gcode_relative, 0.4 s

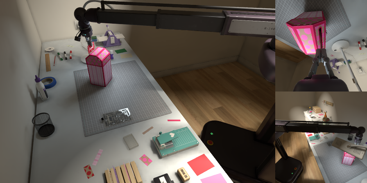R 1092 244 279, 2 -20 -98, 99 11 0, 0. Camera 370 1099 777, 32 -70 -63, -91 -42 0

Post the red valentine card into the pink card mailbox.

G91 G1 X0.1 Y0.2 Z-17.4
